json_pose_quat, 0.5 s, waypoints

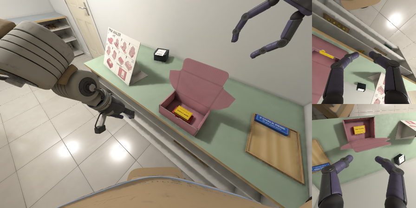R 420 -279 395, 22 22 -95, 75 58 31, 55, tips 0 -36 146, 0 36 146. L 337 118 152, 25 -19 -95, 14 98 -16, 24, tips 0 21 146, 0 -20 147. Base. Head -2 51. Camera 101 -3 524, 63 -2 -78, -3 -100 0
{"right": {"position": [0.420, -0.279, 0.395], "rotation": [0.051, 0.432, 0.888, 0.149], "gripper": 0.055, "thumb": [0.000, -0.036, 0.146], "index": [0.000, 0.036, 0.146]}, "left": {"position": [0.337, 0.118, 0.152], "rotation": [0.131, 0.062, 0.986, -0.087], "gripper": 0.024, "thumb": [0.000, 0.021, 0.146], "index": [0.000, -0.020, 0.147]}, "base": [0.000, 0.000, 0.000], "head": [-0.031, 0.887]}

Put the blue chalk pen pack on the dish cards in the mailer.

{"right": {"position": [0.440, -0.440, 0.299], "rotation": [0.026, 0.679, 0.724, 0.119], "gripper": 0.056}, "left": {"position": [0.337, 0.117, 0.152], "thumb": [0.000, 0.020, 0.146], "index": [0.000, -0.020, 0.146]}}
